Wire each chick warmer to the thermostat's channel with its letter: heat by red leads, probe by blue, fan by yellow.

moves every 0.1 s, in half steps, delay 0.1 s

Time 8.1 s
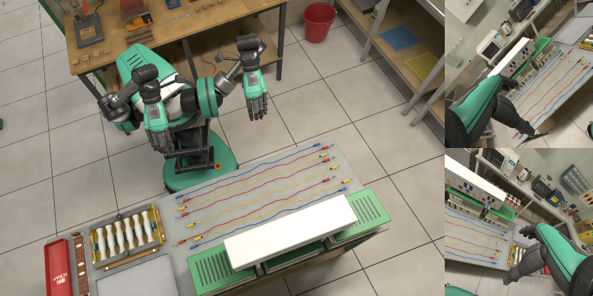C562 R423723377501600500512500401096t515488623i521606624m504606625r487607622l472604602e361733418 L494734412500600501489499599096t515512623i521394624m504394625r487393622l472396602e498746493

hold
Lm500502500
Li498500500m500519499r500511501l500502501
Li496500500m500544485r500542494l502524507
Li495500500m501555462r502564467l506554496
Lm502542456r503552448l507562468
Li498500500m502519468r502525456l504538454
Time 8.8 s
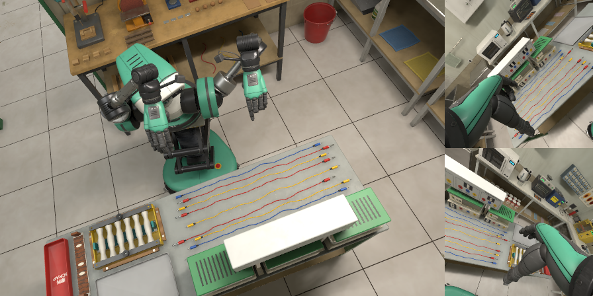C562 R423723377501600500512500401096t515488623i521606624m504606625r487607622l472604602e361733418 L494734412500600501489499599073t515512623i516395624m505452592r489457592l477449598e498746493

Lm501504487l502512462
Lm501501494r500500495l500500484
Lm500500495r500499495l501500494
Rm500498500 Ll500500498
Ri498500500m500481499r500489501l500498501
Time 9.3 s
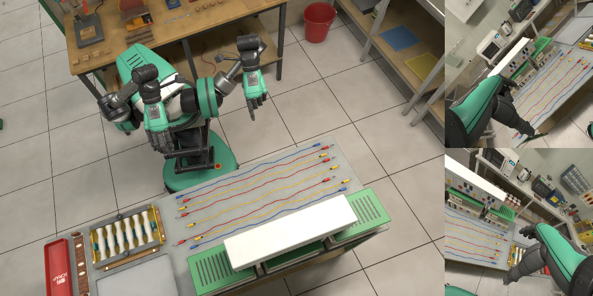C562 R423723377501600500512500401096t515488623i521606624m504605625r487606622l472604602e361733418 L494734412500600501489499599072t515512623i516395624m506456574r490460567l479461560e498746493

Ri496500500m500456485r500458494l502476507
Ri495500500m502444462r502436467l506446496
Rm502458456r503448447l507438468
Ri498500500m502482468r502476456l504462454
Rm501496486l502488462
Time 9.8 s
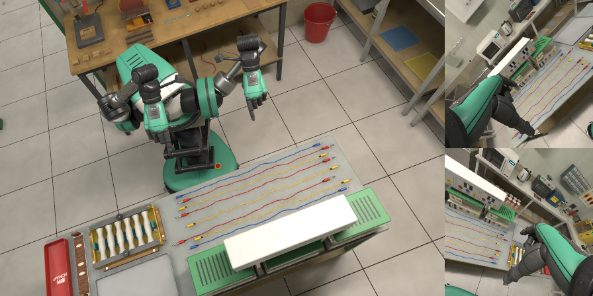C562 R423723377501600500512500401071t515488623i516604624m506544582r490539575l478538577e361733418 L494734412500600501489499599072t515512623i516395624m506456574r490460566l478461560e498746493

Rm500499494l500500484
Ri500499500m500500496r500501495l501500494
R500498500t500506501i499494501m500500497 L500498500t500494501i500505501
Rt500511501i499489501 Lt500489501i500511501
Rt500512501i500485501r500500499 Lt500489501i500511501
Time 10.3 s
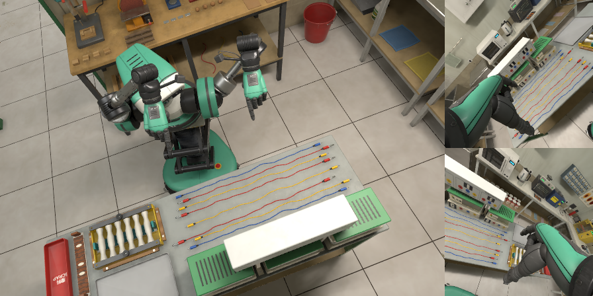C562 R423722377501600500512500401063t515493624i515599625m506544575r490541567l479539559e361733419 L494734412500600501489499599063t515507624i516400625m506456574r490460566l478461560e498746493

R498498501t500513500i500486500 L498498501t500487500i500512500
Rt500513500i500487500 Lt500487500i500513500
Rt500513500i500488500 Lt500487500i500513500
Rt500513500i500487500 Lt500487500i500513500
Rt500512500i500488500 Lt500488500i500512500
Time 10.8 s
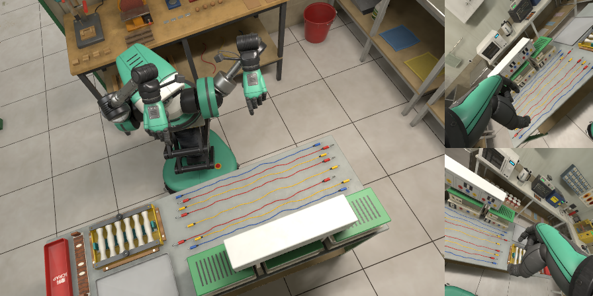C562 R423722377501600500512500401033t515513624i515577625m506544575r490540566l479539559e361733419 L493734412500600501489499599034t515487624i516420625m506456574r490460566l478461560e498746493

Rt500510500i500489500 Lt500490500i500512500
Rt500509500i500495500 Lt500491500i500510500
R500498500t500504500 L500498500t500492500i500504500
R499490503t500503499i500494499m500500499r500500499e498488508 L499490503t500497500i499503500e506496499
R499478505t500501500i500498500m500500499e498476513 L499478505i499500500e512488497
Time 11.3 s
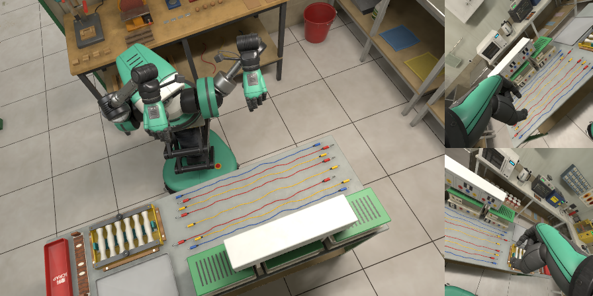C562 R423721377501600501512501401015t515525624i515566625m506544574r490540566l479539559e362732419 L493732412500600501489499599015t515474624i515433625m506456574r490460566l478461560e498746493

R500464507497500499500t500502500i500498500e497462514 L500466507498500501500t500497499i500506499r500500499l501500499e516474500
R500456507t500509498i501493498m500500498r500500498l500501499e501456513 L500458507497500499500t500498500i500501500l501500500e513464502
R500446504t500501500i500499500m500500501r500500501l500500501e512454523 L500448504t500494499i501506499l500500499e507452500
R501446502t500505499i500494499m500500499r500500499l500500499e517454525 L498448501t500500501i500498500l500500501e504448500
R500450500t500497501i499505501m500500502r500500501l500500501e512454521 L499452498t500501500e504448502
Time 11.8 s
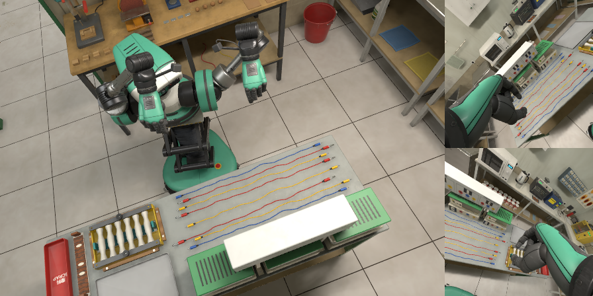C562 R423709379501600499512499401009t515529624i516563625m506543573r490540566l479539559e364721425 L493721413501600500489500599009t515470624i516437625m506456574r490460566l479461559e500735493

R499456498m500500501e504456514 L499456498e503452505
R501460497e504458511 L500458500e503454505
R502458499e505458513 L500458500e503454505
R500456500e505458513 L500458500e503454505
R500456500e508458514 L499458498e502452503
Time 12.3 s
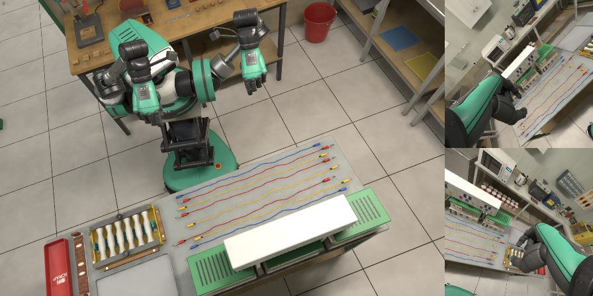C562 R423697378501600499512499401013t515527624i515566625m506544574r490540566l478539560e366709429 L493709413500600500489500599013t515473624i516434625m506456574r490460566l479461560e501722494

R501458497e511460514 L499458498e502454503
R501458497e508460514 L501458497e500454504
R499460498e506458510 L501460497e502454503
R501460497e515462517 L499460498e501454502
R501460497e513462513 L499460498500500500500e501456502
